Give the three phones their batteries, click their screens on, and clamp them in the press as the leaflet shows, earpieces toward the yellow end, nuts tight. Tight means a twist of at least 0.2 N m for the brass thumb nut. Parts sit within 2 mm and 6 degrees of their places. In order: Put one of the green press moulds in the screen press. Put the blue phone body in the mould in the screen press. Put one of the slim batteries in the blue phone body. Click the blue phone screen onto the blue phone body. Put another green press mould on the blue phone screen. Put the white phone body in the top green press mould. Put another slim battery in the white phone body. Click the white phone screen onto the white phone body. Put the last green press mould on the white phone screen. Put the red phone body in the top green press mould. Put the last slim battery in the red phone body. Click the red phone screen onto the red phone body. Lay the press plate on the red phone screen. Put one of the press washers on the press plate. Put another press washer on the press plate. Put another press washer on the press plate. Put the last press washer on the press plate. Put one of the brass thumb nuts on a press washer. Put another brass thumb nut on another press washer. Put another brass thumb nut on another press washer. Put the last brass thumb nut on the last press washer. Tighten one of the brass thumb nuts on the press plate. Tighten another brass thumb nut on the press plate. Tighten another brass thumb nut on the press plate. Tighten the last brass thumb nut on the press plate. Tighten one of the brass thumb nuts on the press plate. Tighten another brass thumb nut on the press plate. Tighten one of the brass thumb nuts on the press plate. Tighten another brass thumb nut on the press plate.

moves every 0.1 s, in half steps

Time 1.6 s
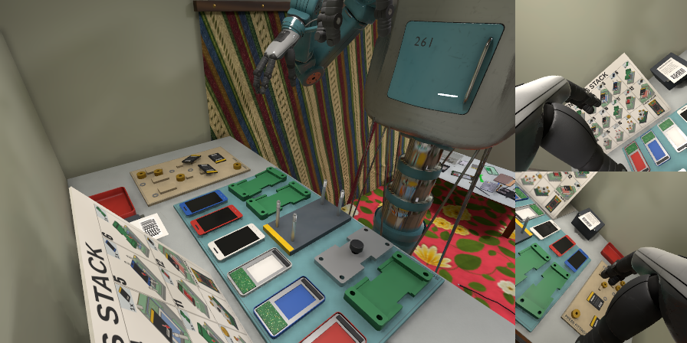C531 R515544438500600500422500438096t515488623i521606624m504606625e546545505 L531504341500600500578500562096t515512623i521394624m504394625e612484328

hold
B505500499
B518499495
B534498490
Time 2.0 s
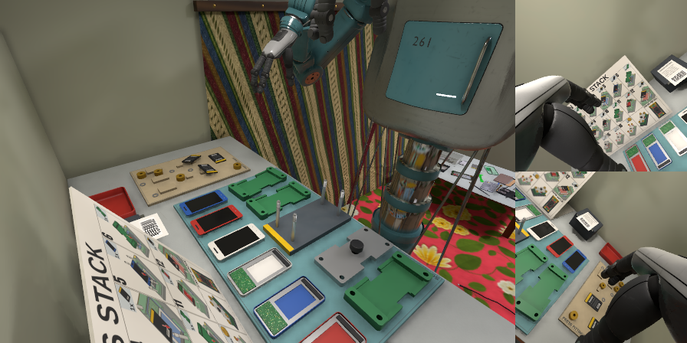C531 R512543437500600500421500439096t515488623i521606624m504606625e544545503 L527503340499600500579500562096t515512623i521394624m504394625e609484327

B546497487
B550497487
B547498488
B537498490
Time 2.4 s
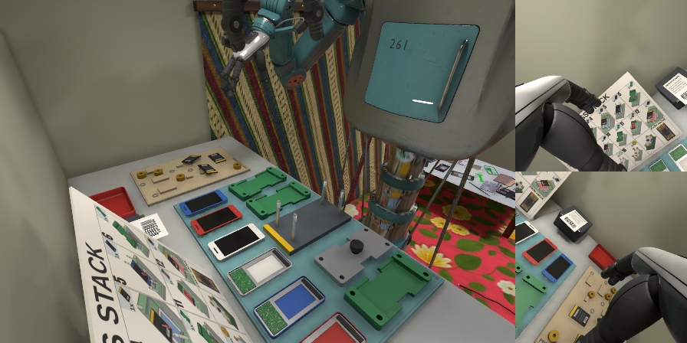C531 R493544429500600500419500442096t515488623i521606624m504606625e529545495 L505504331500600500581500558096t515512623i521394624m504394625e588484316

B521499493
hold
hold
hold
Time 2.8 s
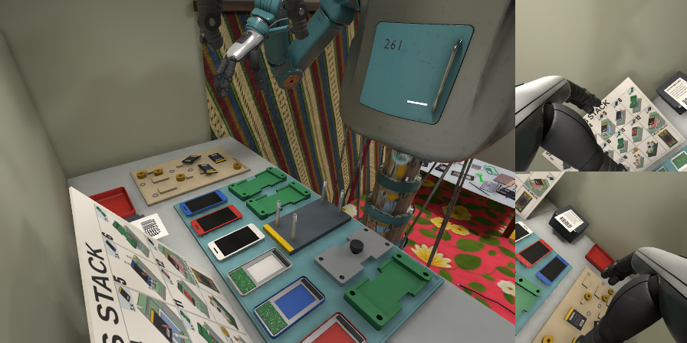C531 R491544429500600500418500442096t515488623i521606624m504606625e526545493 L502503331500600500582500558096t515512623i521394624m504394625e582484313

hold
hold
hold
hold
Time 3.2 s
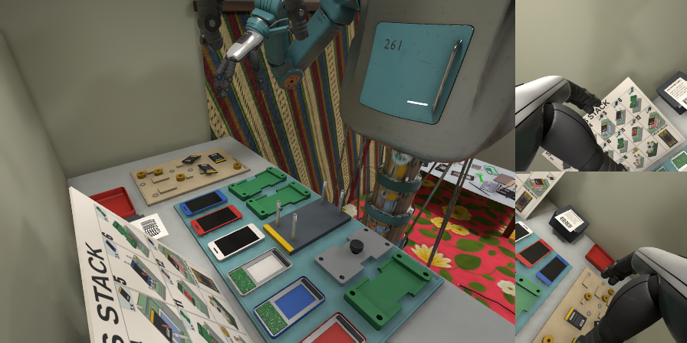C531 R491544429500600500418500442096t515488623i521606624m504606625e526545493 L502504330500600500582500558096t515512623i521394624m504394625e582484313

hold
hold
hold
hold
Ri499500500m500495500
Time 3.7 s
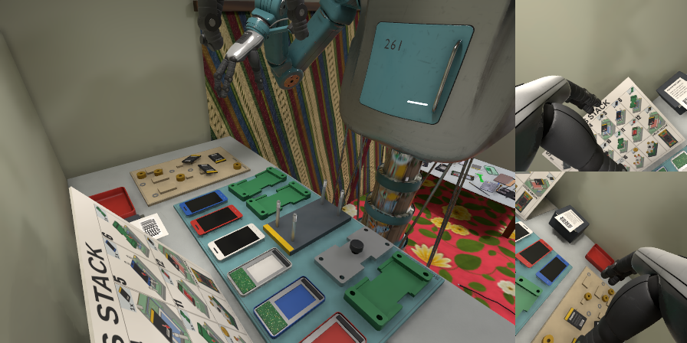C531 R491544429500600500418500442096t515488623i521606624m504606625e526545493 L502504330500600500582500558096t515512623i521394624m504394625e582484313

Ri497500500m500471496
Ri495500500m501447477
Ri495500500m502447460
Rm502469455
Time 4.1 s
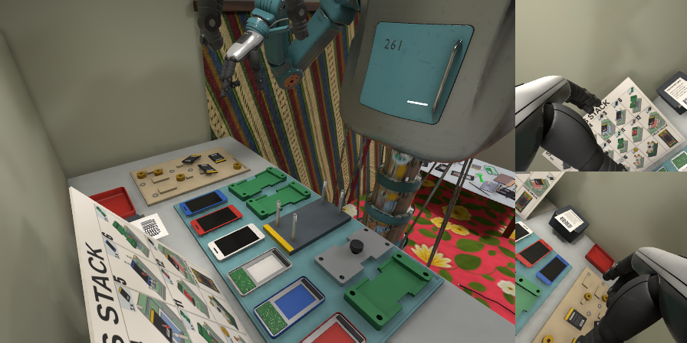C531 R491544429500600500418500442074t515488623i516605624m505549595e526545493 L502504330500600500582500558096t515512623i521394624m504394625e582484313

Rm501489471
Rm500499489
Rm500499497
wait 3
Li499500500m500504500
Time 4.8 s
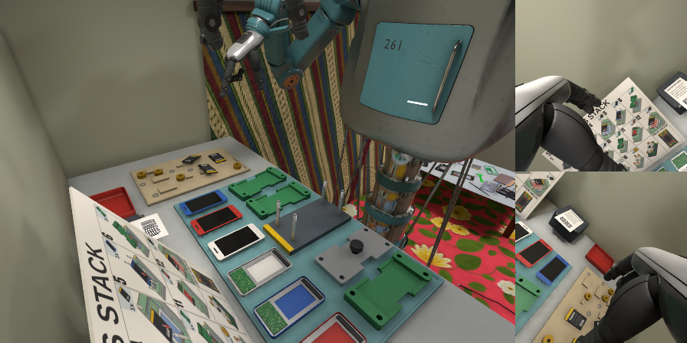C531 R491544429500600500418500442071t515488623i515605624m506543575e526545493 L502504330500600500582500558096t515512623i521394624m504394625e582484313

Li498500500m500524497
Li496500500m501550480
Li495500500m502555456
Lm501534457
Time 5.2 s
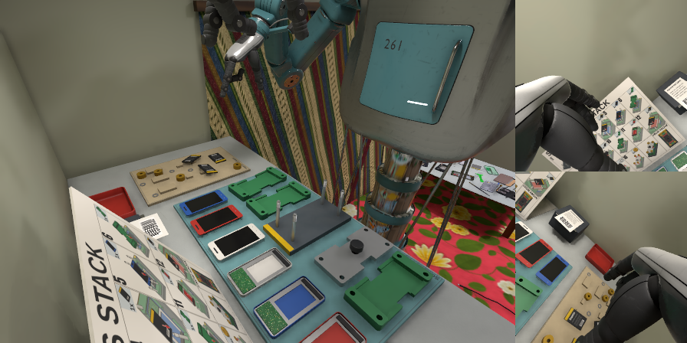C531 R491544429500600500418500442071t515488623i515605624m506543575e526545493 L502504330500600500582500558078t515512623i517394624m505444605e582484313

Lm501513473
hold
Lm501501495
hold
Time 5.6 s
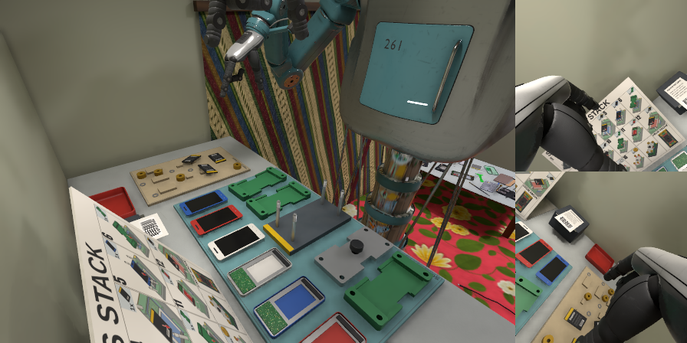C531 R491544429500600500418500442071t515488623i515605624m506543575e526545493 L502504330500600500582500558071t515512623i515396624m506457577e582484313

Lm500500497
R501500499500498500500t500503501i500492502 L500502500500502500500t500497501i500504501
R507506490500486500500t500508502i500486502e498490514 L504518496500514500500t500492501i500509501
R515514478500472500500t500511501i500484497e494482527 L510540492500528500500t500489501i500512500
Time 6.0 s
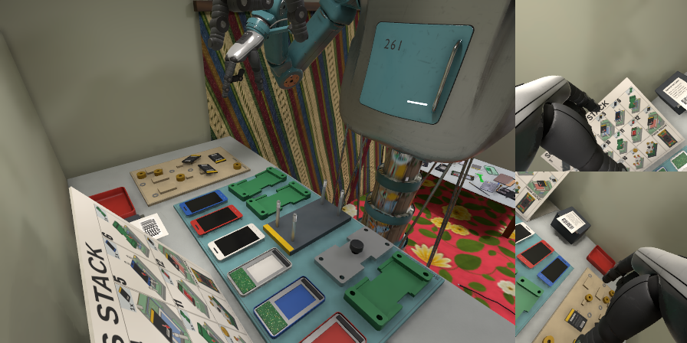C531 R492544428500600500421500439065t515491624i515598625m506543575e526544494 L502505330500600500584500554064t515509624i515403626m506457574e583485312

R525524461500454500500t500512501i500488494e497488521 L515566487500546500500t500489500
R533530449500440500500t500509498i500491489 L518584484500560500500t500490497
R537534442500432500500t500509493i500496493 L520596481500570500500t500490493i500503494
R538536440499426499500t500510486i500497493 L522600482500574500500i500505492
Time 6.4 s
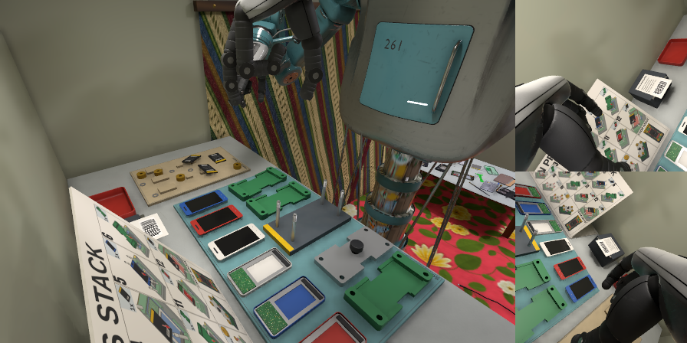C531 R498550418500600501451501413043t516505623i515582616m506543575e524543496 L506522327500600500599500516045t516494622i515412624m506457574e594496305

R540536439499424499500t500511496i500495499m500500499 L523602480500574500500t500496498i500504498
R540536439497424500500t500499501i500499497 L522604479501576499500t500491499i500510498m500500498
R538536437499426499500t500500497e481506453 L522604479501576499500t500500499i500500498m501500500
R538536437499426499500t500504496i500497500e479508440 L520602481501576501500t498502498m500500501
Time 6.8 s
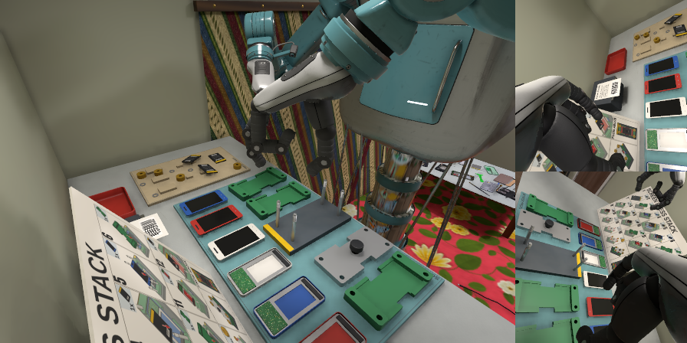C531 R507558405500600501504501400036t516511618i515580612m506543574e521543490 L511544323501600500593499462033t516487618i516421619m506457573e601507304

R538534440499428499500t500513495i501490500m500500497e478506434 L522600482500572503500t499504498m500500501
R536532446500434500500t499500498i500500499m500500501 L520592483499568501500
R529526456499446501500t500501500i500499498m500500499 L515572487500554500500t501501499
R520518469499462501500t500502500i500498498m500500497 L510550492500540500500
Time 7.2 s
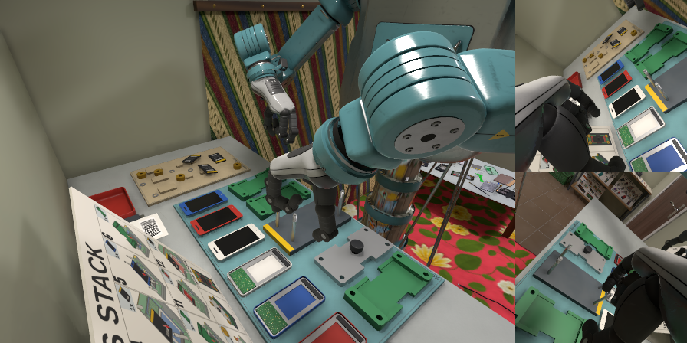C531 R514565394500600500550500413028t515516613i516577611m506543573e517543476 L515563320500600501565501424040t515491616i515415617m506457574e598514308

R511508485499480499500t500496498i500505500m500500501 L506526497497522500500
R504502496
R500500500500500500500 L501500499
L501500499500500500500
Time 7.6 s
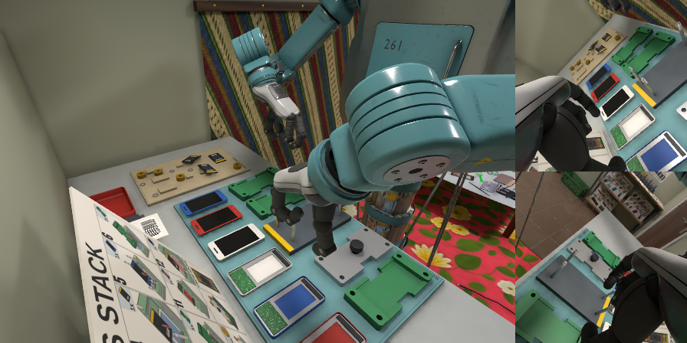C531 R516566392500600500558500418033t515513611i516581611m506543574e516543473 L515566319500600500557500418040t515491616i515415617m506457574e596515310

hold
hold
R500502500
R500512500e493504505 L499510501e497520506
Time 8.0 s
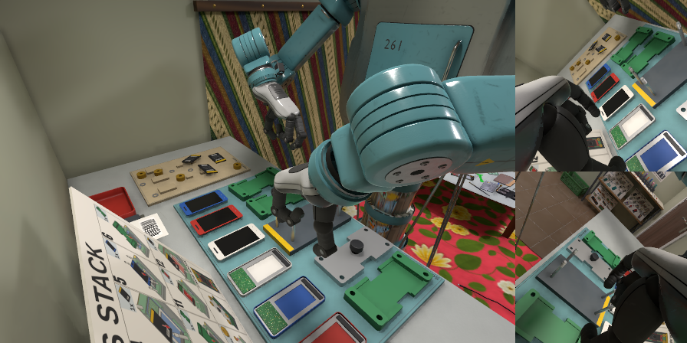C531 R516566392500600500557500418035t515513611i516581611m506543574e516543473 L515566319500600500557500418040t515491616i515415617m506457574e596515310

R500528500e483512509 L497528500e496550510
R497542500e478524512 L500546500e495572512
R499552499e481530512 L499554499e496576510
R500552500e483532509 L499552499e496570507
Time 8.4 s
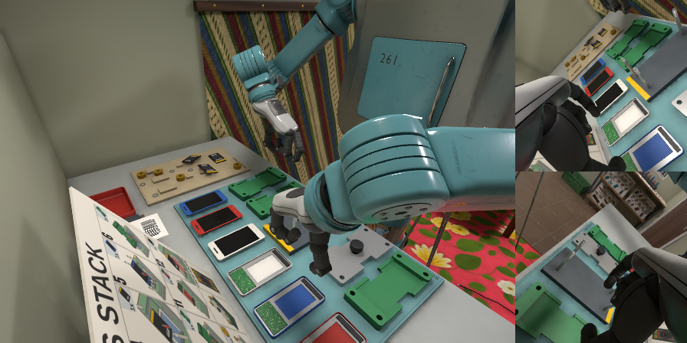C531 R516576392500600500557500418035t515513611i516581611m506543574e512548476 L515576319500600500557500418040t515491616i515415617m506457574e595528312

R501546501e485534508 L500546500e497564506
R500540500e483532506 L501542501e497562503
R500534500e482530505 L500534500e499558501
R500522500e480522504 L500520500e497550500
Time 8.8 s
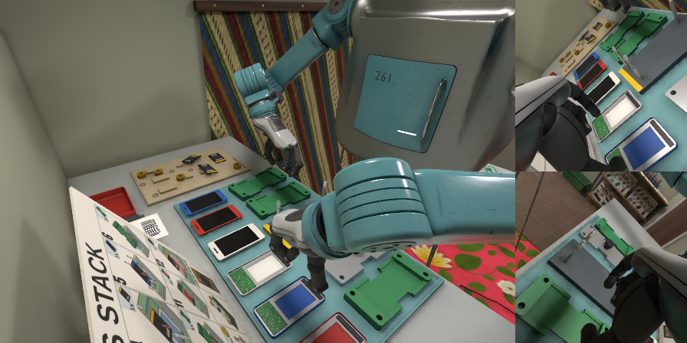C531 R516584392500600500557500418035t515513611i516581611m506543574e509555477 L515584319500600500557500418040t515491616i515415617m506457574e595541313

R500506500e485508502 Le497528503
hold
hold
hold
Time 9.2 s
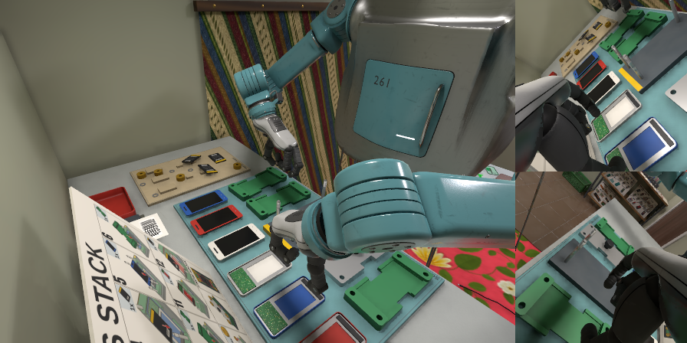C531 R516584392500600500557500418035t515513611i516581611m506543574e507556478 L515584319500600500557500418040t515491616i515415617m506457574e594545313

L500502500
R500508500
R500520500
R501538499
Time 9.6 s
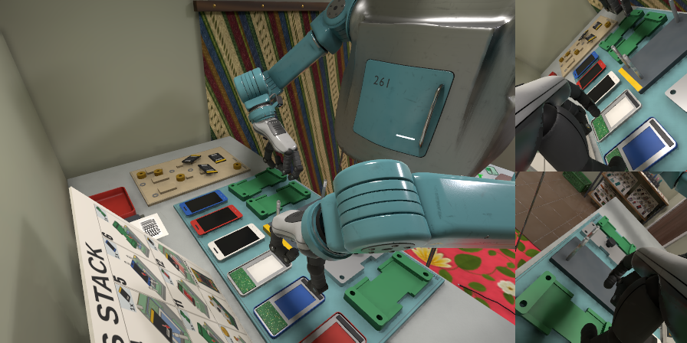C531 R516587392500600500557500418035t515513611i516581611m506543574e508556478 L515584319500600500557500418040t515491616i515415617m506457574e594545313

R500552497
R501556499
R500548500
R500532500
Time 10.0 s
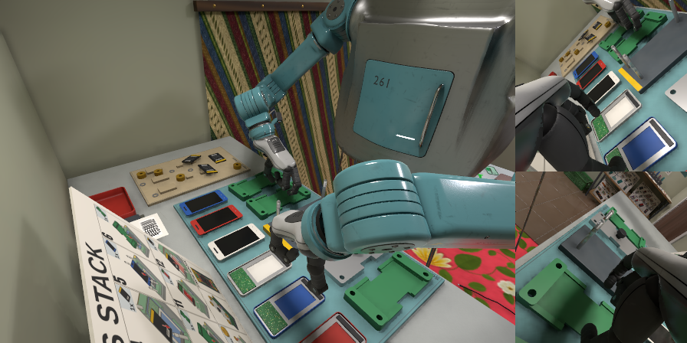C531 R516598392500600500557500418035t515513611i516581611m506543574e511559479 L515584319500600500557500418040t515491616i515415617m506457574e594545313

R500514500
hold
hold
R500510500
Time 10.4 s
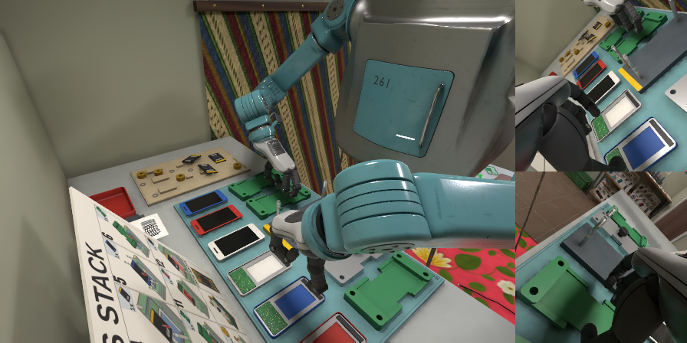C531 R516599392500600500557500418035t515513611i516581611m506543574e511559479 L515584319500600500557500418040t515491616i515415617m506457574e594545313

R500520500
R500524500
R500522500
R500514500
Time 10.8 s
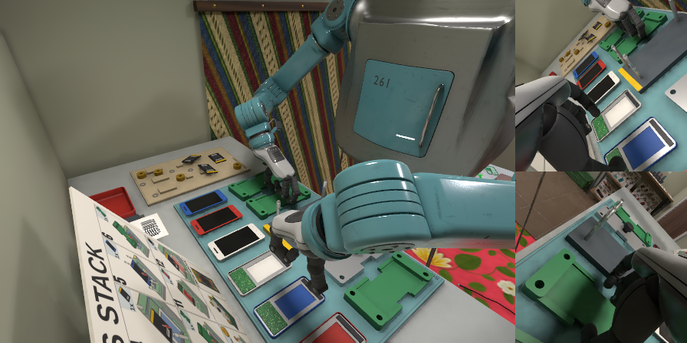C531 R516604392500600500557500418035t515513611i516581611m506543574e513560479 L515584319500600500557500418040t515491616i515415617m506457574e594545313

hold
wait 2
R500502500
R500506500
R501508499
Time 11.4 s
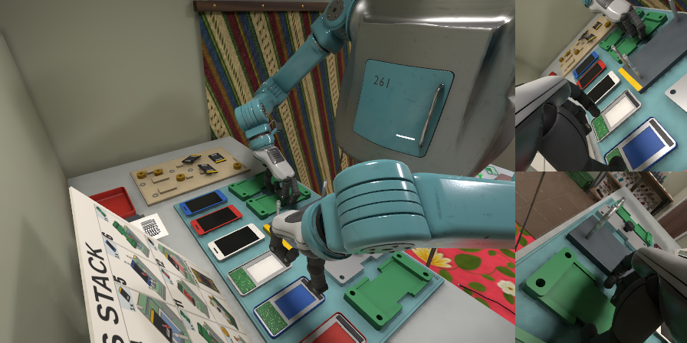C531 R516604392500600500557500418035t515513611i516581611m506543574e513561479 L515584319500600500557500418040t515491616i515415617m506457574e594545313

R501510499
R500510500
R499510501
R500510500
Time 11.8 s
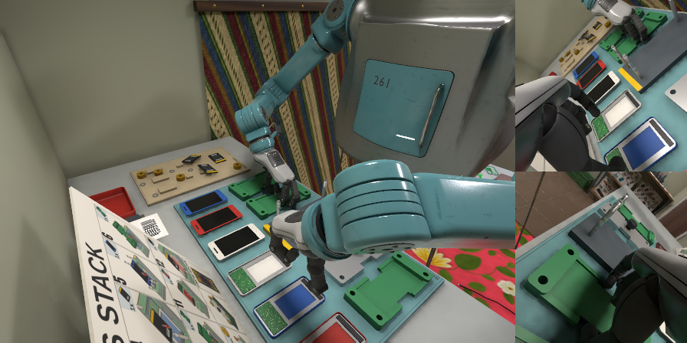C531 R516606392500600500557500418035t515513611i516581611m506543574e513561479 L515584319500600500557500418040t515491616i515415617m506457574e594545313

R500510500
R500500500
hold
Ri499500501
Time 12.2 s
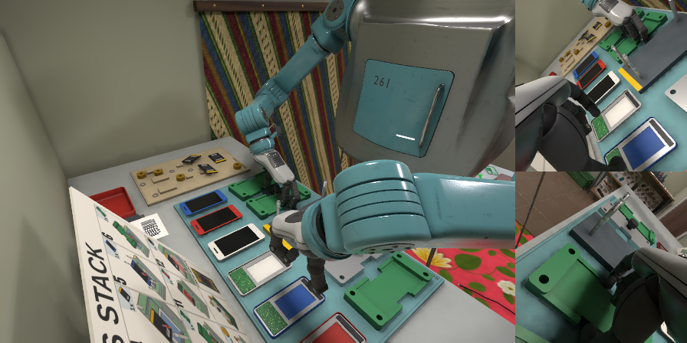C531 R516607392500600500557500418035t515512611i516582611m506543574e514561479 L515585319500600500557500418040t515491616i515415617m506457574e594545313

hold
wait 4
Rt501503496i501497496
Rt501508496i501492496
Rt501508498i501497499
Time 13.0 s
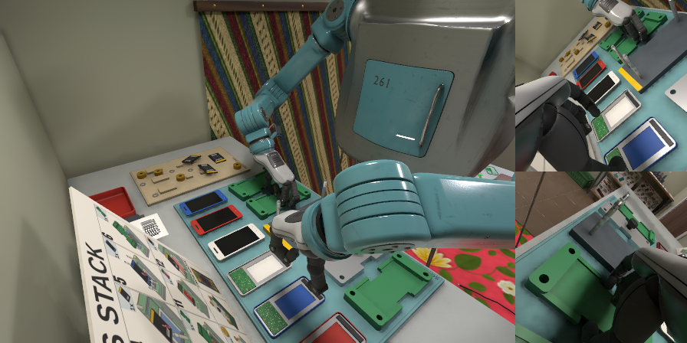C531 R516607392500600500557500418030t516516608i516578609m506543574e514561479 L515584319500600500557500418040t515491616i515415617m506457574e594545313

R500498500t499502500i500498499m500500499
Rt499501500i500498499m500500497
Rt500501500
Rm500500497
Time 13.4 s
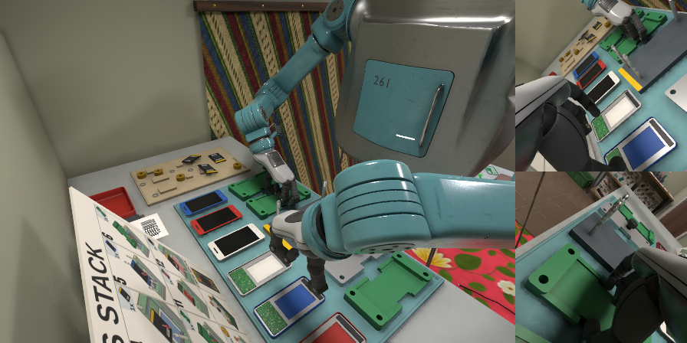C531 R516606392500600500557500418027t516517608i516577608m506543572e513561479 L515584319500600500557500418040t515491616i515415617m506457574e594545313

Rt501503498i501497498
hold
Rt501505498i501495498m500500499
Ri500494499m500500499
Rt500506499m500501498
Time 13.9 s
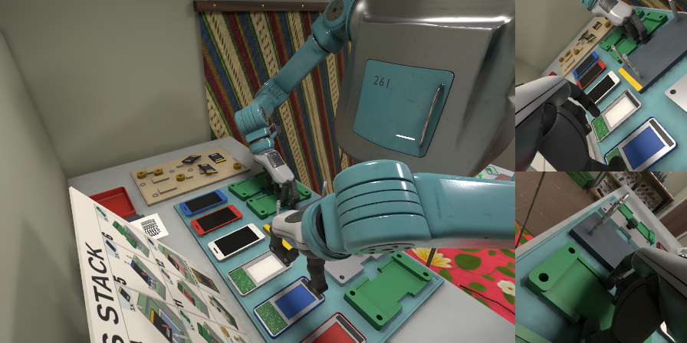C531 R516607392500600500557500418027t517518607i516577608m506543570e513561479 L515584319500600500557500418040t515491616i515415617m506457574e594545313

Rt500507498i501493498
R500498500
R500484500t500508498i501492498m500500498
R500466500
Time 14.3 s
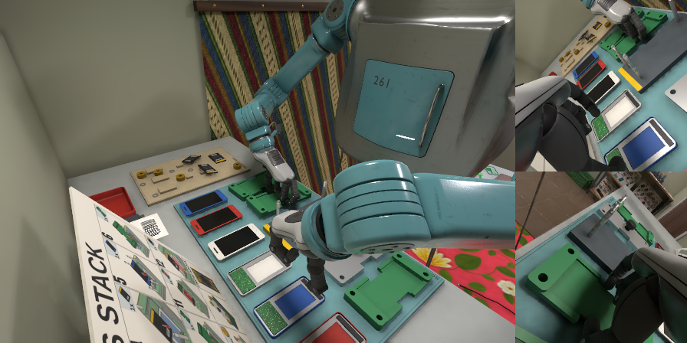C531 R516604392500600500557500418027t517518607i516577608m506544567e513561479 L515584319500600500557500418040t515491616i515415617m506457574e594545313

R500440500t500509497i501490497m500500498
R500418500
R500398497
R504394493t500510497i502488496m500500498
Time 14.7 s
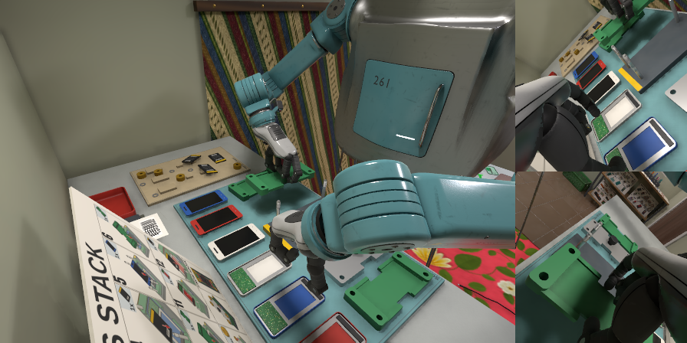C531 R516586391500600500557500418027t517518607i516577608m506544566e508557478 L515584319500600500557500418040t515491616i515415617m506457574e594545313

R521412468
R540438439t499511497i502487496m500501498
R553468415
R557494411
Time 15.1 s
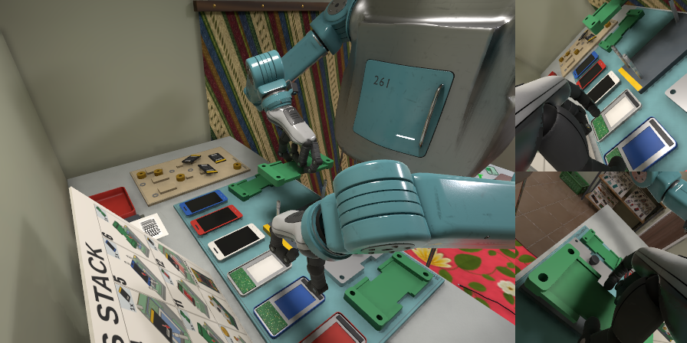C531 R525575378500600500557500418028t517518607i516577608m506545564e505555463 L515585319500600500557500418040t515491616i515415617m506457574e594545313

R547518427
R533532449
R516536474
R507530490
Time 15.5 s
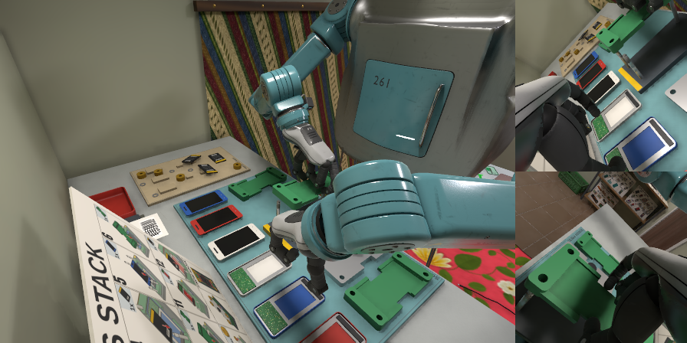C531 R531581369500600501557500418028t516518607i516577608m506545564e509558453 L515584319500600500557500418040t515491616i515415617m506457574e594545313

R501516499
hold
hold
R500504500499500499500
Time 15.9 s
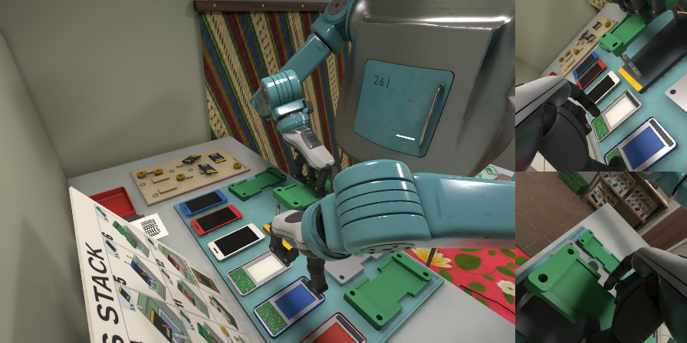C531 R531583368500600500557500418028t516518607i516577608m506545564e509558453 L515584319500600500557500418040t515491616i515415617m506457574e594545313

R500506500498498496500
R499510501
R499512501
R500512500
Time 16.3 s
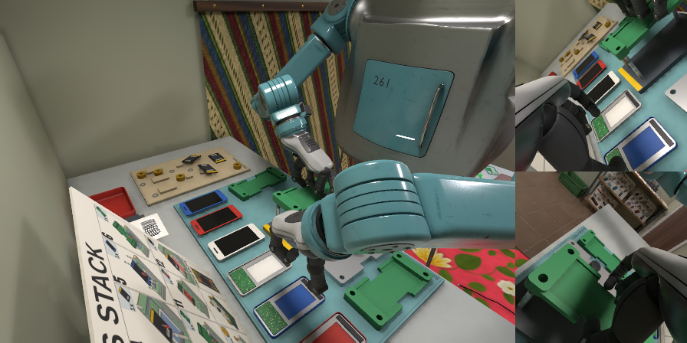C531 R531585369502600500558498419028t516518607i516577608m506545564e510559454 L515584319500600500557500418040t515491616i515415617m506457574e594545313

R500512500
R500518500
R500524500
R500532500
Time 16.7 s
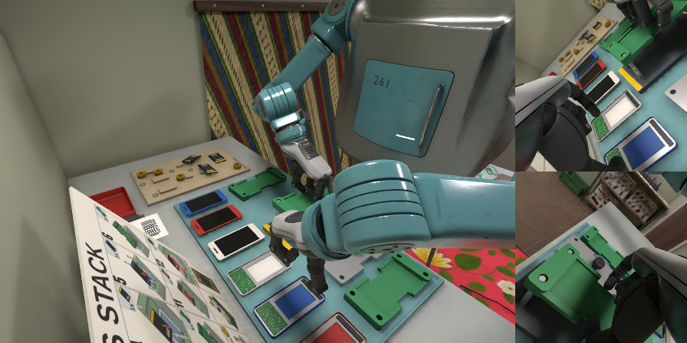C531 R531589369502600500558498419028t516518607i516577608m506545564e511560455 L515584319500600500557500418040t515491616i515415617m506457574e594545313

R500538500
R500546500
R499562501
R500570503
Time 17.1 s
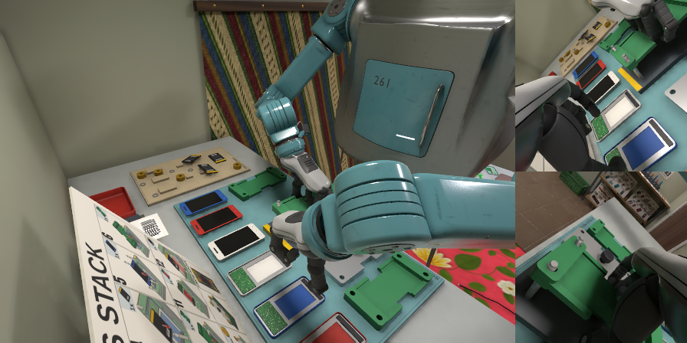C531 R531598368502600499558498419019t516525605i517572607m506545563e513562456 L515585319500600500557500418040t515491616i515415617m506457574e594545313

R499546501t501509498m500500499
R497534506t501506498i501492497
R495536509504500501500t501507498i501492497
R495538512i501493498
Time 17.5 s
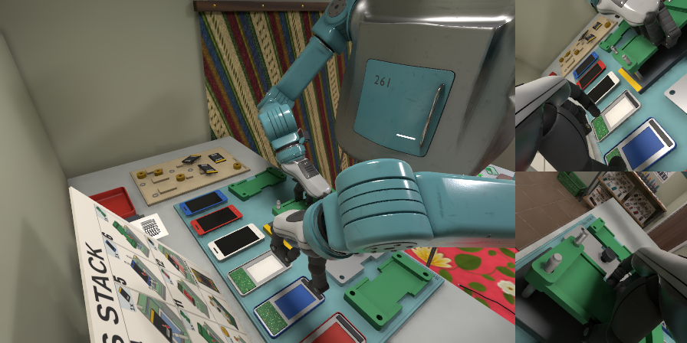C531 R532599367502600495558495419011t517530605i517567606m506545561e515563457 L516584319500600500557500418040t515491616i515415617m506457574e594545313

R494536513t501503499i501494499
R494536513t500501500i500496500
Rt500499501i500498500
Ri500499500
R494530513m500500501
R494524513i500500499m500500501
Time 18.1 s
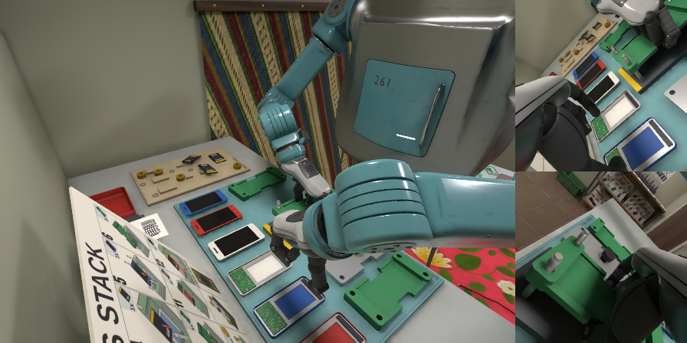C531 R532599367502600495558495419012t517529606i517567607m506545561e515564457 L516584319500600500557500418040t515491616i515415617m506457574e594545313

R494520513t500499499i500501499m500499500
R495514512t500498500i500502499m500500499
R495510512t500497499i500502499m500500499
R495506512t499492500i499505500m500499501
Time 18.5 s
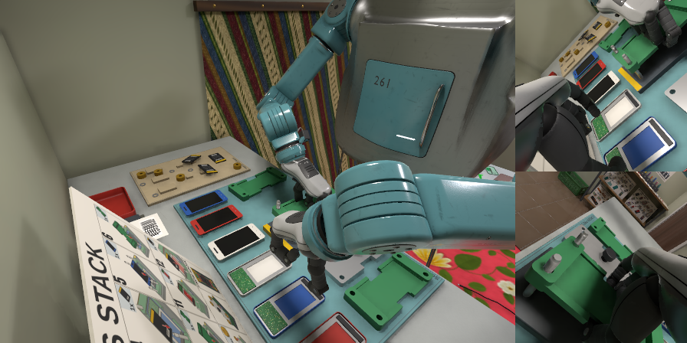C531 R531599367502600497558496419014t517528606i517570607m506546562e514563457 L516585319500600500557500418040t515491616i515415617m506457574e594545313

R495504509t498488501i499510501m500498507
R495502509t497487502i498511502
R497500506506500503500t497488500i499505500m500500508
R499496501509502505500t500494500m500500506
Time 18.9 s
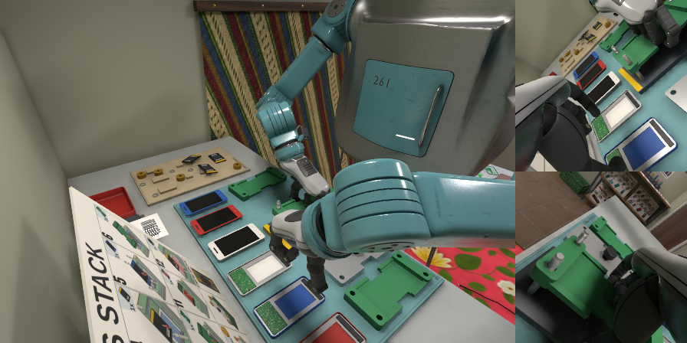C531 R531598369501600499558499419032t514515607i515580608m506544569e514563457 L515584319500600500557500418040t515491616i515415617m506457574e594545313

R500492500510502507500t501500500i500498500m500500507
R501490499509502505500t502502499i500499500m500501508
R501488499509502505500i500499500m500500503
R500488500507500507500m500500499
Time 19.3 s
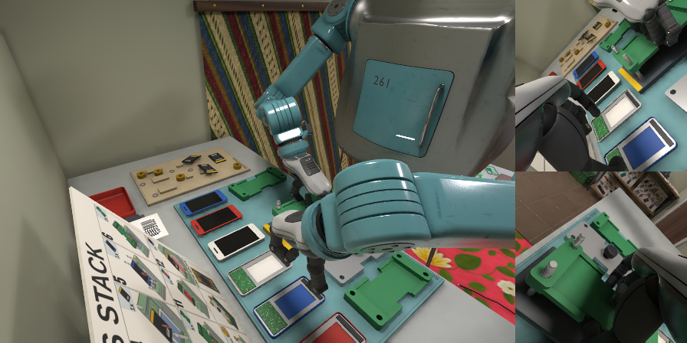C531 R531597369497600506557507418031t516515607i516579608m506544577e513561453 L515584319500600500557500418040t515491616i515415617m506457574e594545313

R500492500504500504500
hold
hold
Rt500503499i500497500
Rt500502500i500498500m500500499
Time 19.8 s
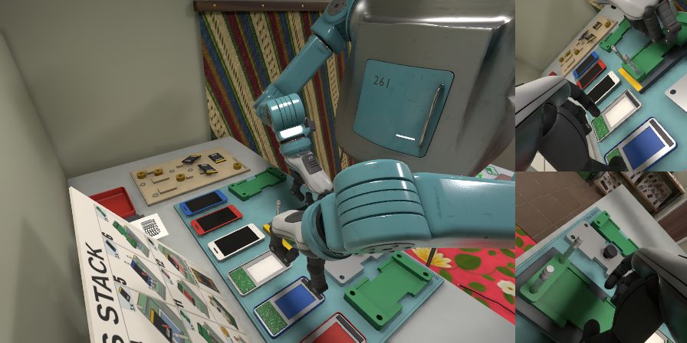C531 R531596369495600508557509418030t516516607i516578607m506544575e512561452 L515584319500600500557500418040t515491616i515415617m506457574e594545313

Rt500504499i501496499m500500497
Rt500501500i500499500m500500499
Rm500500501
hold
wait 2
